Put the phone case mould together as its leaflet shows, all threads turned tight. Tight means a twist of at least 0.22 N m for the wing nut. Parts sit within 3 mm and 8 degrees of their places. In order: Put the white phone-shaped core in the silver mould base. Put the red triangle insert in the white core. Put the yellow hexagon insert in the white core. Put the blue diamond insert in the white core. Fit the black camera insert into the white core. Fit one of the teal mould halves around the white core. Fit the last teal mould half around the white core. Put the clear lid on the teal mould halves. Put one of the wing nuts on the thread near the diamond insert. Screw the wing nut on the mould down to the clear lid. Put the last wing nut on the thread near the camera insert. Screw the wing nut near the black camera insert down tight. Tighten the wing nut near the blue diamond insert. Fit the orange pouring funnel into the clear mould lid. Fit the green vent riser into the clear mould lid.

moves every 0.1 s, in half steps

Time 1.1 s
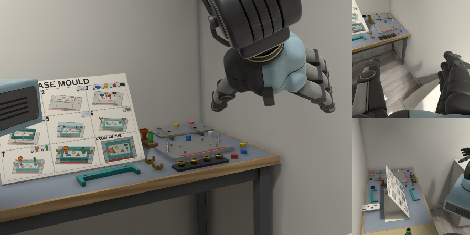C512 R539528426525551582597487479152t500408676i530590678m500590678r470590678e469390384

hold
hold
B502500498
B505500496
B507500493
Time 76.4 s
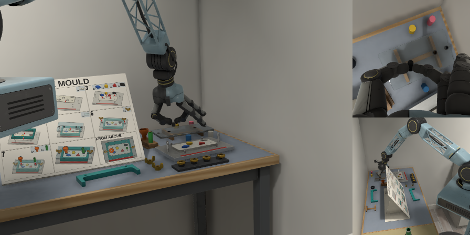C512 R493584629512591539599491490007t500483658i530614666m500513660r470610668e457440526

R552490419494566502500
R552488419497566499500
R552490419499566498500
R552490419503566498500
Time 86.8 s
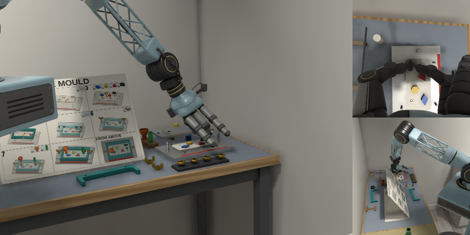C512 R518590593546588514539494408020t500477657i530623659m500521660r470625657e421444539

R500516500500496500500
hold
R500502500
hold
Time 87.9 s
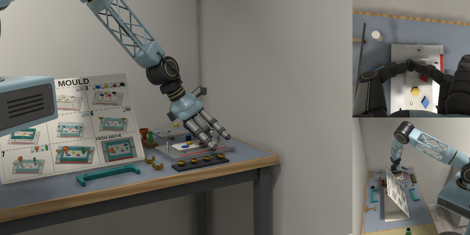C512 R518592593546588515541494409015t500479658i530622659m500517660r470625657e422445539

R502500499t500499500m500495500
Rm500495500
Rt500500499m500499500
Rt500503499i500501499m500499499r500497503
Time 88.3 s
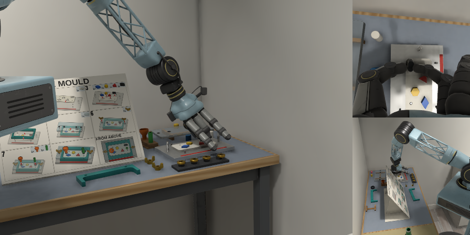C512 R518592593546588515541494409013t500478658i530622659m500514660r470625657e422445539

Ri500498502m500499499r500493506
Rt500504499i500496503m500498499r500493506
Ri500496503r500494505
Ri500497502r500494505
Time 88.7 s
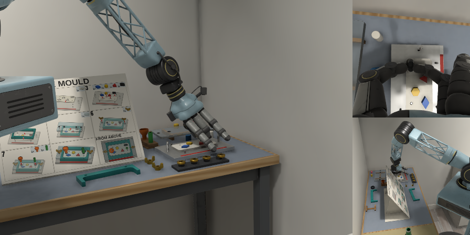C512 R518592593546588515541494409012t500479658i530614666m500514660r470618663e422445539

Rr500494504
Ri500502498r500497502
hold
Ri500504497r500497502
hold
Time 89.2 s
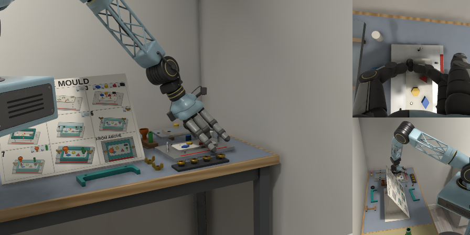C512 R518592593546588515541494409011t500479658i530610669m500514660r470613666e422445539

hold
Rr500497501
Rr500498501
hold
hold
Rt500503498
hold
Rr500499500
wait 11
Rm500499500
hold
hold
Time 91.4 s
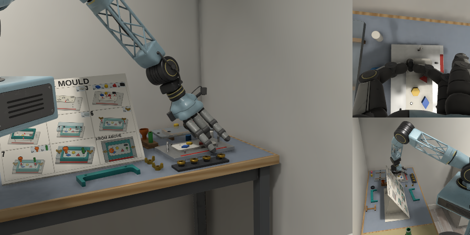C512 R518592593546588515541494409012t500479658i530612668m500514660r470607669e422445539

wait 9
Rt500504498
hold
hold
hold
hold
R501500497499500503500
R498498497499498506500
R498496497499496510500
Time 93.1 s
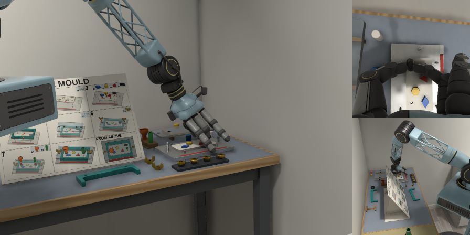C512 R517591593544589515541494409011t500480658i530612668m500514660r470607669e423444539

R498494497499494510500
R499494498499496513500t500502500m500497499
R499498498494498516500t500501500
R500500500491500520500t500499501i500513489m500500501r500517488
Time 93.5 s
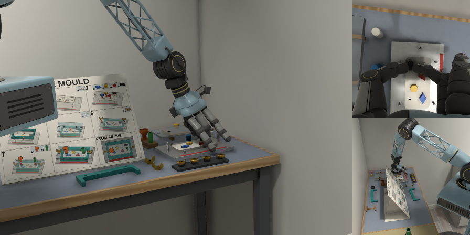C512 R517591592535593513544496410007t500482657i530612667m500512659r470608669e431440535

R501502502490500518500t500501499i500511491m500498499r500514491
R504500502494500516500t500501500i500506495r500505497
R503502501493498514500t500502500i500499500m500497499r500494504
R503502501493498514500r500495504
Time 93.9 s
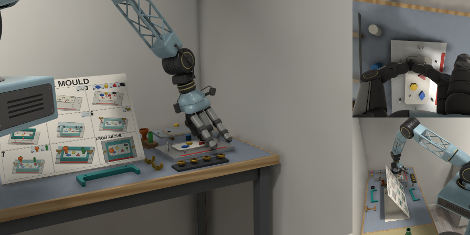C512 R517591592525597508545496411007t500482658i530615665m500512660r470615664e438441534

R504504502492500517500i500499500r500494504
R504502502493500514500t500503499r500494504
Rr500495503
R500500500499500503500i500505497r500496502
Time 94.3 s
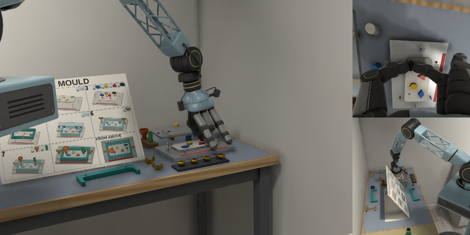C512 R518591592517598504545495411006t500482658i530610669m500512660r470610668e444444533

hold
hold
Ri500501499m500496498
Ri500498501
hold
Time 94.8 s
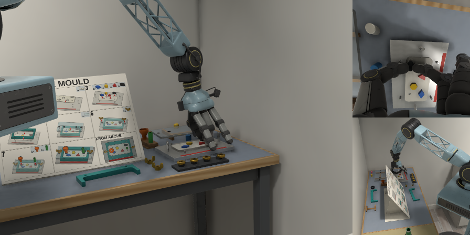C512 R518592592517598504545496411006t500482658i530613667m500512660r470608669e444444533

Ri500496502
Rt500502499m500497499
Rt500501500i500501500m500499500
Rt500499500i500503499m500501500
Ri500502499
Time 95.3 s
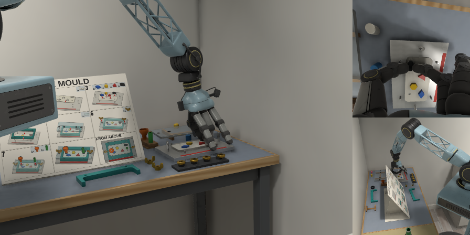C512 R518592592517598504545496411007t500482658i530613667m500512661r470608669e444444533

Rt500498500m500502500
Rt500496500i500503497m500505500r500507496
Rt500497500i500509493m500505500r500511493
Ri500512491r500512492
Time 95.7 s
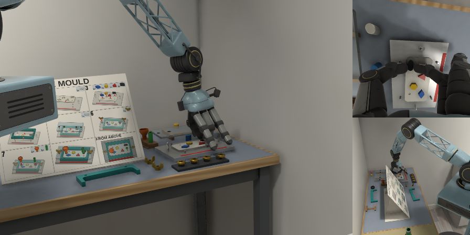C512 R518592592517598504545496411014t500479658i530612668m500517660r470614665e444444533

Ri500509493r500509493
Rr500506495
Ri500505495r500503497
Rr500503497
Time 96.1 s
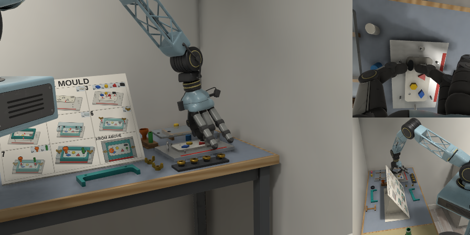C512 R518592592517598504545496411016t500479658i530621660m500518660r470622659e444444533

Ri500504496
Rr500504496
Rt500501500
hold
hold
Ri500505496
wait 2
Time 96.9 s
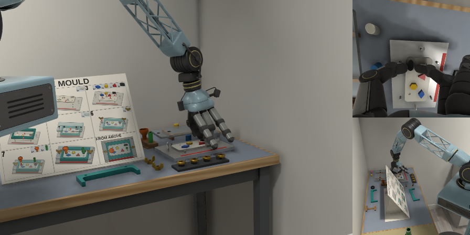C512 R518592592517598504545496411015t500480658i530624657m500518660r470622660e444444533

Ri500501499
hold
R499496498
R499492498
R500480500
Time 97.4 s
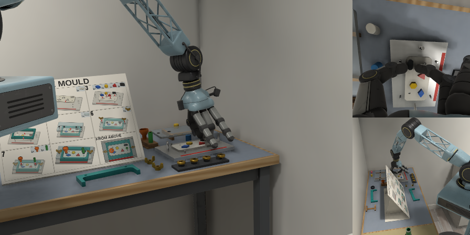C512 R517591592517598504545496411015t500479658i530625657m500518660r470622660e444443533

R500468500
R500456500
R499452498
R500458500
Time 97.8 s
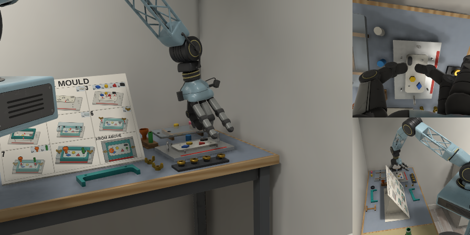C512 R517582592517598504545496411015t500479658i530625657m500518660r470622660e442438531

R501470502
R500484500
hold
hold
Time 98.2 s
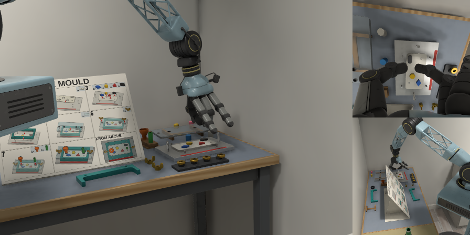C512 R517579592517598504545496411015t500479658i530625657m500518660r470622660e441435530

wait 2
Rt500493507i500496503m500507506r500500499
Rt500473519i500486511m500528517r500492506
Rt500450520i500476516m500554519r500480513
Rt500442512i500472517m500561510r500476514
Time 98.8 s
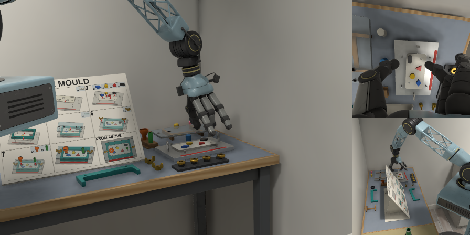C512 R517579592517598504545496411066t500457675i530612667m500546678r470609670e441435530

Rt500452501i500479511r500483508
Rt500471496m500520497
Rt500486496i500495502m500507498
Rr500500499
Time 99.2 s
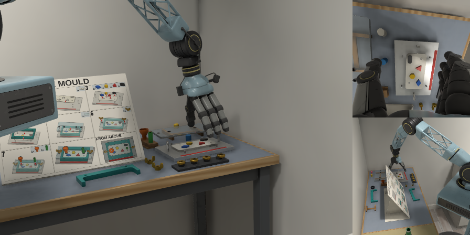C512 R517579592517598504545496411152t500409677i530591678m500589679r470591678e441435530

Rt500499499i500498500m500500499r500499499
R495498496502494499500t500504500i500495500m500496500r500495500
R490496492503488498500t500508500i500492500m500492500r500492500
R481492481506476494500t500510500i500490500m500490500r500490500
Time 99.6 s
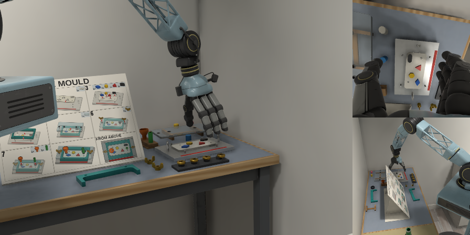C512 R516578591518598506550497413145t500414677i530584678m500583679r470583678e441433529

R470492472507464488500t500510500i500490500m500490500r500490500
R460488464509452485500t500509500i500490500m500490500r500490500
R454486461511444481500t500507500i500490500m500490500r500490500
R453484456509442477500t500506499i500489500m500489500r500489500
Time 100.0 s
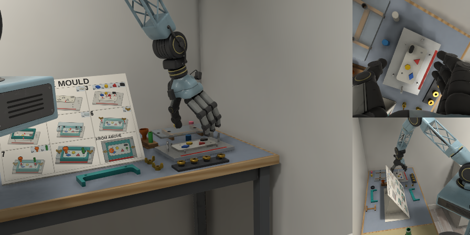C512 R510576586524595518572495431124t500424677i530572678m500571678r470572678e442421521

R451484458508444476500t500506499i500489500m500489500r500489500
R450484459506446472500t500507499i500489500m500489500r500489500
R452486459505446471500t500508500i500489500m500489500r500489500
R454488458504446469500t500509500i500489500m500489500r500489500
